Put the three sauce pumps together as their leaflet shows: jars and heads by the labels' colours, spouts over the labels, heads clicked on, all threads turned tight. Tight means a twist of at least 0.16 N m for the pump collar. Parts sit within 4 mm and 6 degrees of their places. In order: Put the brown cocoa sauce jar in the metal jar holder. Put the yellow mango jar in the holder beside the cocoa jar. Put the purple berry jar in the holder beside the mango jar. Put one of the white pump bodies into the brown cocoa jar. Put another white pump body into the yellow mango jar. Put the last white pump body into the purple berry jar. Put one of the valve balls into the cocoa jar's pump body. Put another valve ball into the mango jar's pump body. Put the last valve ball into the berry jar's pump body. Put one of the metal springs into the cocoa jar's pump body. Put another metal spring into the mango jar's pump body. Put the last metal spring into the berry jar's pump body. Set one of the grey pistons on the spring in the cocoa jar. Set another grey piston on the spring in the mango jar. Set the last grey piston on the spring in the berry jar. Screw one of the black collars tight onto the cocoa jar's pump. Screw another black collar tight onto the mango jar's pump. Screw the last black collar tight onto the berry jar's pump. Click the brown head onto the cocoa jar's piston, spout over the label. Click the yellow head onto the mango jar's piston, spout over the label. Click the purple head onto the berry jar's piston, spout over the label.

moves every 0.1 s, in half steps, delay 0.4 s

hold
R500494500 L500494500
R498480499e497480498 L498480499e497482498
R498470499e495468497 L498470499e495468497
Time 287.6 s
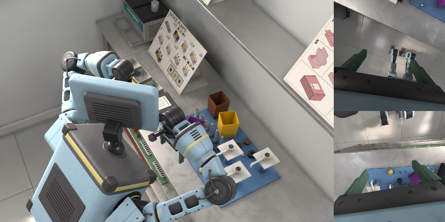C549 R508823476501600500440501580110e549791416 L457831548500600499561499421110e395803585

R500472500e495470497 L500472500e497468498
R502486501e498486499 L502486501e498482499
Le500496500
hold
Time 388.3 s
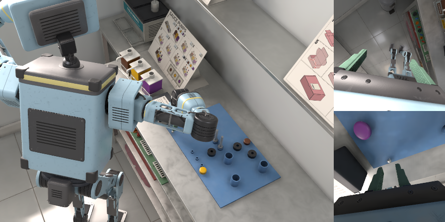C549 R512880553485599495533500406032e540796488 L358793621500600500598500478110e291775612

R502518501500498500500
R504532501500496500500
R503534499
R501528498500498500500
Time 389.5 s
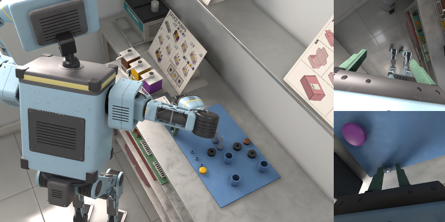C549 R512888553485599495535500406032e541797492 L358793621500600500598500478110e291775612

hold
R499470504
R497440512
R488422533
R481416554
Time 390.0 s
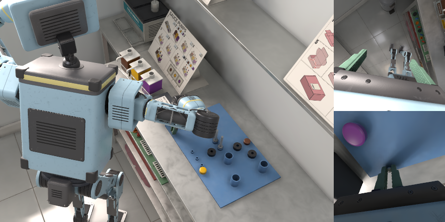C549 R512888553485599495535500406012e541797492 L358793621500600500598500478110e291775612

R473422573
R469432583499502502500
R465442589
R464448594
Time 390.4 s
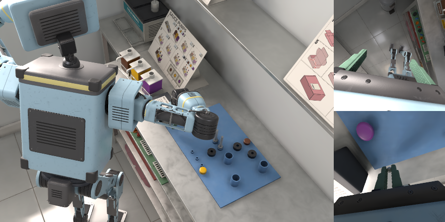C549 R511877556486599495535500406012e541796491 L358793621500600500598500478110e291775612

R463450595501500498500
R463454595e502502612
R463456595500502500500e494492611
R462456597e485488610
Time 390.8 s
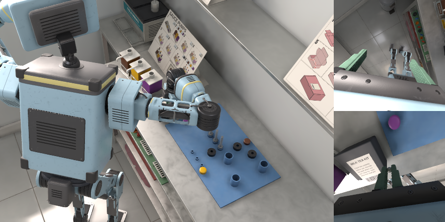C549 R505862573485599494534500406012e545799507 L359793621500600500598500478110e291775612

R462458597e476488609
R462464597
R464474594
R468486584501502498500
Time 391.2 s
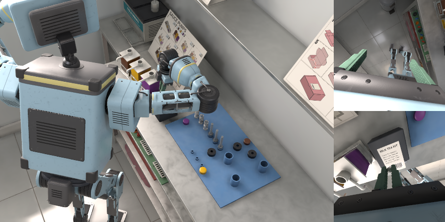C549 R496851594485599494534500406012e546800532 L358793621500600500598500478110e291775612

R477506559
R488522533
R497520512
hold
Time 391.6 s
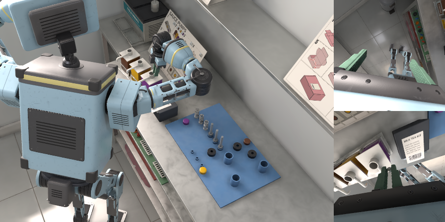C549 R488843615485599494534500406012e539798555 L358793621500600500598500478110e291775612

R500500500
hold
R500502500502500501507
R497512501
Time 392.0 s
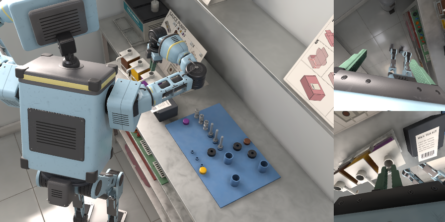C549 R484846624485599494533499406012e534799563 L358793621500600500598500478110e291775612

R497522501502500501500
R497528501
R498526499
R498516499
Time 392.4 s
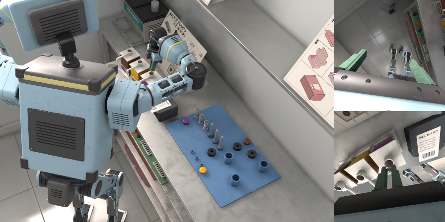C549 R484846624485599495533501405012e535799563 L358793621500600500598500478110e291775612

hold
hold
R500498500500500500511
hold
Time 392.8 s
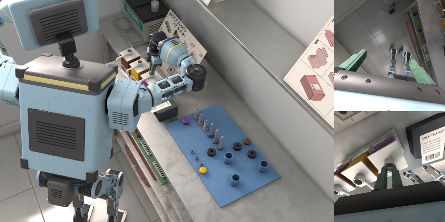C549 R484852624484599496533501405013e535802563 L358793621500600500598500478110e291775612

R500500500
hold
hold
hold
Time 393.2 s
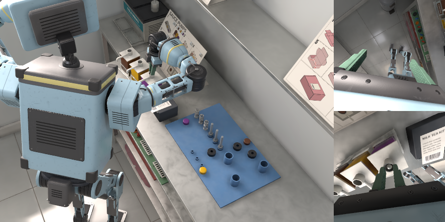C549 R484852624484599496533501405024e535802563 L358793621500600500598500478110e291775612

hold
hold
R504476498
R513452492500504500500
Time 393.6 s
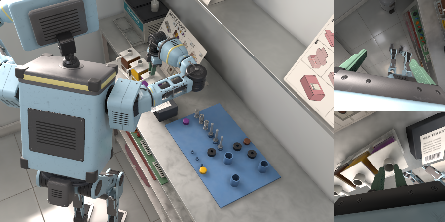C549 R484852624484599496533501405024e535802563 L358793621500600500598500478110e291775612

R532450478499512497500
R550462464498518496500e525476452
R568482449496524495500
R578498441497528493500
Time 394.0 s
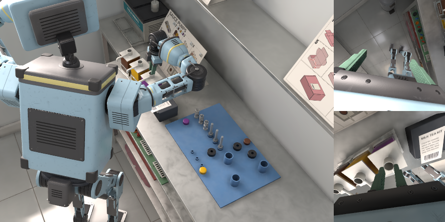C549 R484848624484599496532501405024e535801563 L358793621500600500598500478110e291775612

R581510439498530492500
R580518438498530492517
R579524439497530493500
R581528439499530494500
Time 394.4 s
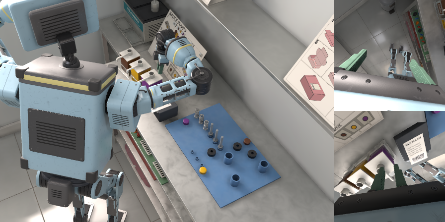C549 R496842615487599497517499402024e540797553 L358793621500600500598500478110e291775612

R581532439500530493500
R580534438498530492500
R579538439500530493500
R578544441500530493500
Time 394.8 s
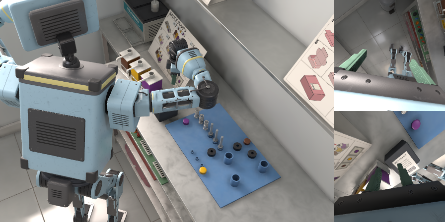C549 R514846601492600498494498400041e545798533 L358793621500600500598500478110e291775612

R573554445499526494500
R561562452501522496500
R540558469501516496500
R520548484499508497500
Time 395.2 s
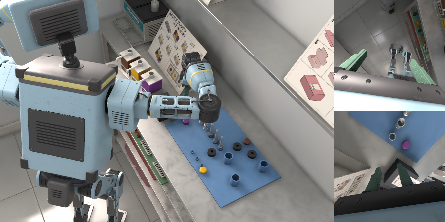C549 R532854588497600500471499404041e546799515 L358793621500600500598500478110e291775612

R508528496
hold
hold
hold
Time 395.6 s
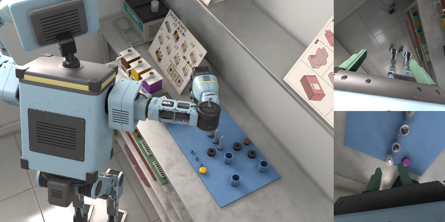C549 R543867579500600500457500410041e545799504 L359793621500600500598500478110e291775612

R498520499
R499542497502498501500
R501544498
R501536498
R500520500
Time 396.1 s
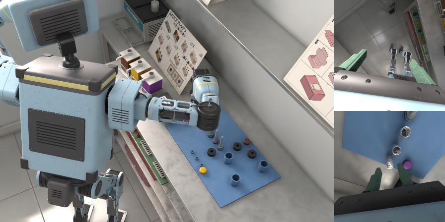C549 R544869579500600500457500410041e545799504 L358793621500600500598500478110e291775612

hold
hold
R500500500500500500460
hold
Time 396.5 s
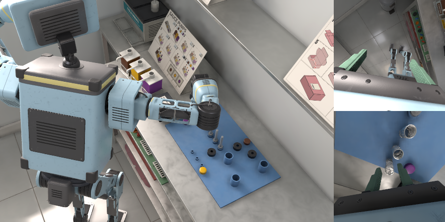C549 R544877579499600500458500409041e545800506 L359793621500600500598500478110e291775612

hold
hold
hold
hold
hold
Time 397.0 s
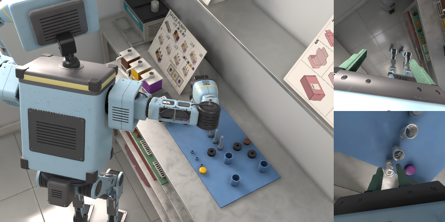C549 R544878579500600500458500409023e545800506 L358793621500600500598500478110e291775612

hold
R500472500
R499444502
R491424511500498500500
R477420523500496500500
R461424541500494500500
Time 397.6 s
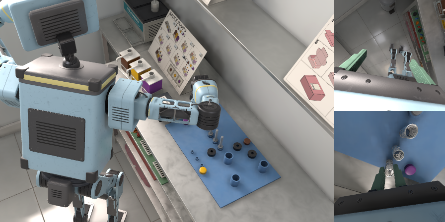C549 R544878579499600500458500409022e545800506 L358793621500600500598500478110e291775612

R445434557498492499500
R434446567498490499500
R429456571500488500500e507498584
R428462572500488500500e500490594
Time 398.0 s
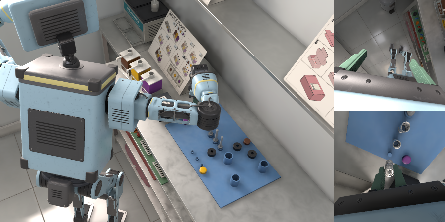C549 R540861582500600501460501409022e545798505 L358793621500600500598500478110e291775612

R429466575500488500500e496490593
R426474576500488500500e489494596
R426474576502488501500e482490596
R426474576502488501500
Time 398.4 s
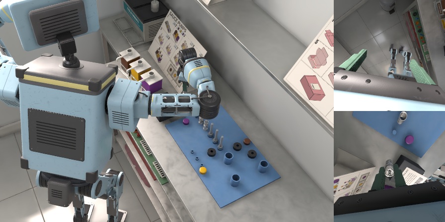C549 R526850597500600500467500406022e546799520 L358793621500600500598500478110e291775612

R426474576500488500500
R426474576500488500500
R426474576500488500500
R426474576500488500500
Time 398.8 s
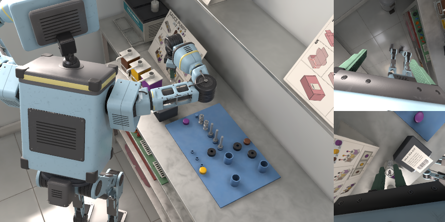C549 R509843613500600500476500403022e544797542 L359793621500600500598500478110e291775612

R424474575502488501500
R424474575503490499500
R426474576503488499500
R426474576500488500500e420474574
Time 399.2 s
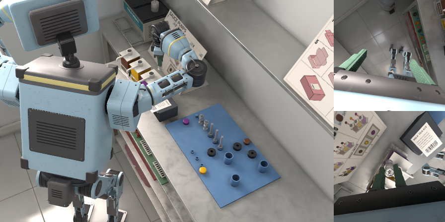C549 R493838629500600499485499401022e535795563 L358793621500600500598500478110e291775612

R426478576500488500500
R425482577503488499500
R426490576503488499500
R431504572503488499500
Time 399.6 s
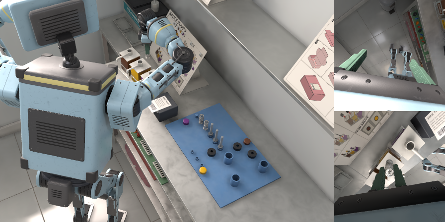C549 R476832646500600500494500400022e520792581 L358793621500600500598500478110e291775612

R440520561503490499500
R461532541501494498500
R481538521
R494526508502498501500
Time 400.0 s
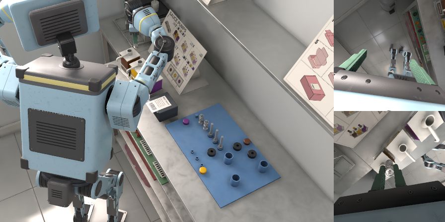C549 R460829662500600499503499400022e499788595 L358793621500600500598500478110e291775612

hold
R502500501
hold
hold
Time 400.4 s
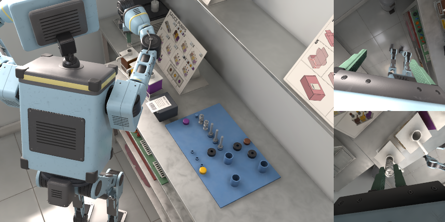C549 R452835670500600500507500400022e484790601 L358793621500600500598500478110e291775612

R499512497497500501506
R498524496496500499500
R497530498
R498530499
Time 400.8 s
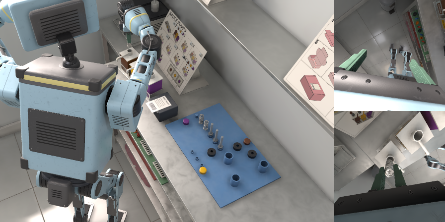C549 R452836670500600500508500400022e484791601 L358793621500600500598500478110e291775612

R500534500
R500540500
R498544499
R500542500
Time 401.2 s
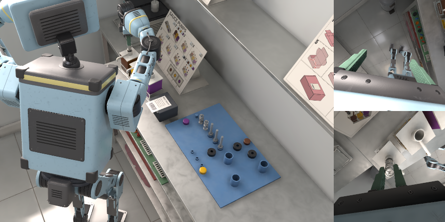C549 R451841670500600498508498400022e484793601 L358793621500600500598500478110e291775612

R501528498
hold
R500500500
hold
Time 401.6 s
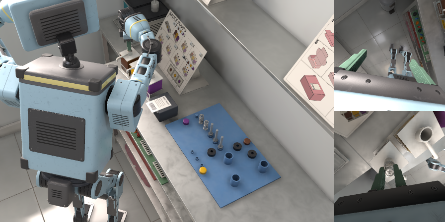C549 R451850669500600498508498400022e484797601 L358793621500600500598500478110e291775612

R500500500500500500512
hold
R500500500
hold
hold
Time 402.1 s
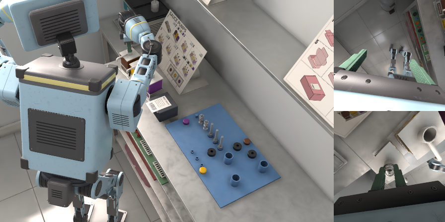C549 R451852669500600498508498400025e485799601 L358793621500600500598500478110e291775612

hold
R503474495
R509450489500502500500
R528446473500506500500
R546458452500508500500
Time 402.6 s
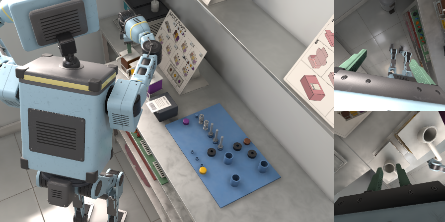C549 R451852669500600499508499400034e485799601 L358793621500600500598500478110e291775612

R564472437499510502500
R573488426499510502500
R575504420500512500500
R575512420498512499506
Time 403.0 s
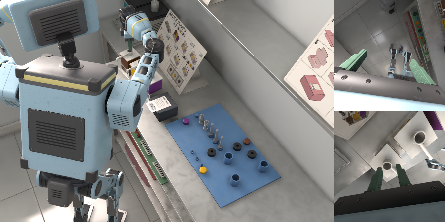C549 R454844666500600499506499400034e490795600 L358793621500600500598500478110e291775612

R574516422497512501500
R574518422499512502500
R574518422499512502500
R574520422499512502500
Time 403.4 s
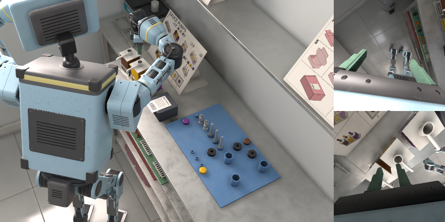C549 R469840651500600500498500400034e512794588 L359793621500600500598500478110e291775612

R575520423498510499500e558504409
R575520423498510499500e550502411
R574518422500512500500e543504406
R574520422500512500500
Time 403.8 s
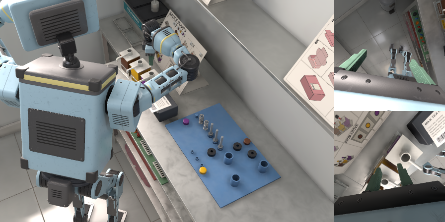C549 R486844634500600499489499401040e529797572 L358793621500600500598500478110e291775612

R574516424500512500500
R574520422497512501500
R574518422500510500500
R572518423500510500500
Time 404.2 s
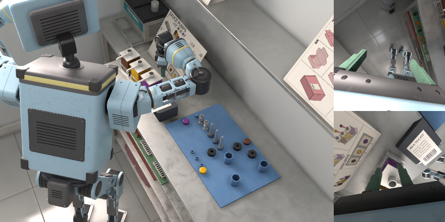C549 R502849617500600499480499402040e541799552 L358794621500600500598500478110e291776612

R574520422500512500500
R574520424500512500500
R574522424498512499500
R571526425498512499500
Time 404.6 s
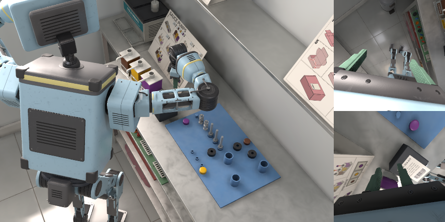C549 R518852600500600500472500404040e546800529 L358793621500600500598500478110e291775612

R567536427500510500500
R562544436500508500500
R544544455500506500500
R524540475500504500500e497506483
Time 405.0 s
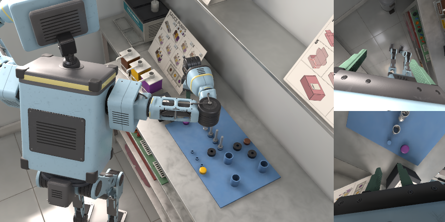C549 R535857584500600500464500407040e545799508 L358793621500600500598500478110e291775612

R509524489
R502508497
hold
hold
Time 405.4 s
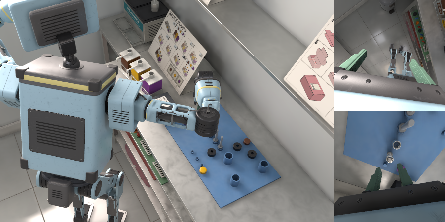C549 R548866570500600500458500409040e542797495 L358793621500600500598500478110e291775612

R500520500
R500540500498498499500
R500544500
R502534501
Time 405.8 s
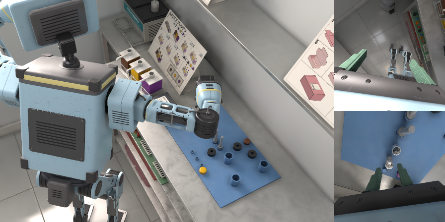C549 R549869569500600500457500410040e542798494 L358793621500600500598500478110e291775612

R500520500
hold
hold
R500500500500500500460
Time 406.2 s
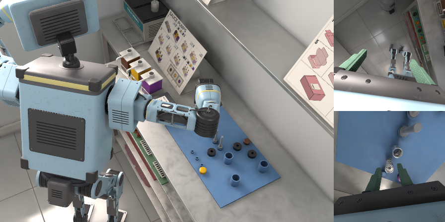C549 R549877569500600499458499409040e543799497 L358793621500600500598500478110e291775612

hold
hold
hold
hold
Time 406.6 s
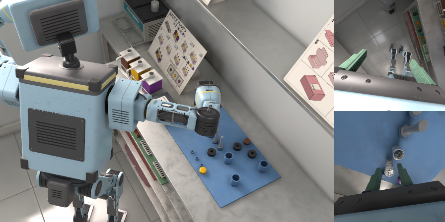C549 R549878569500600499458500409040e543799497 L358793621500600500598500478110e291775612

hold
R500474500
R499446502
R492428509500498500500
R482424519500496500500
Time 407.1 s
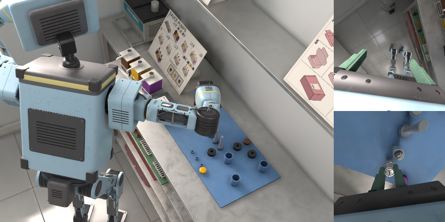C549 R549878569500600499458500409022e543799497 L358793621500600500598500478110e291775612

R467428536500492500500
R450434551500488500500
R439444560500484500500
R432454566500482500500
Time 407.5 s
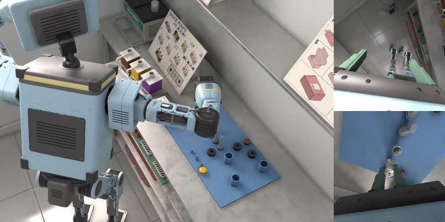C549 R548868570500600500458500409022e542798495 L358793621500600500598500478110e291775612

R430462569500482500500
R429468571499484502500
R429472571501484503500e505496590
R428474570502482501500
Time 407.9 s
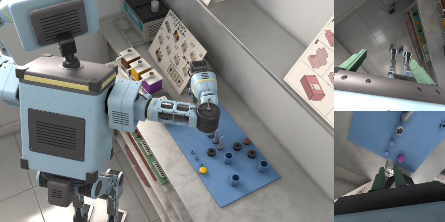C549 R538854579501600500466500406022e545798503 L358793621500600500598500478110e291775612

R428474570500482500500
R428476570500482500500
R428474572502482501500
R426474571502482501500
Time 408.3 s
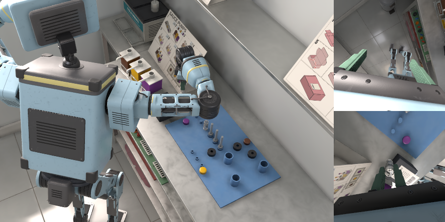C549 R522846594500600500479500402022e546798522 L358793621500600500598500478110e291775612

R426474571500482500500e466484595
R428476570500484500500e459478591
R428476570500484500500
R428478570503482499500
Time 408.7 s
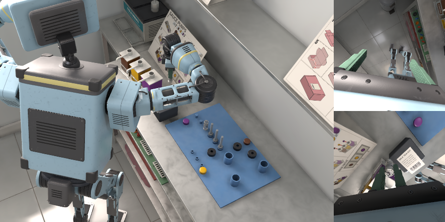C549 R506841610500600500493500400022e543797544 L358793621500600500598500478110e291775612

R426480571503482499500
R428482572502482501500
R431494567500482500500
R440506558500484500500
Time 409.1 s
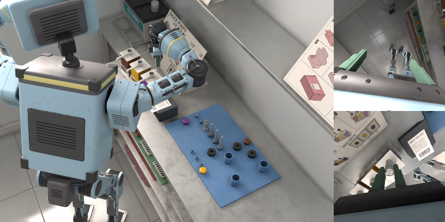C549 R490835625500600499506499400022e534793564 L358793621500600500598500478110e291774612

R459518540502490501500
R478526522503496499500
R492520509
R497508501500498500500
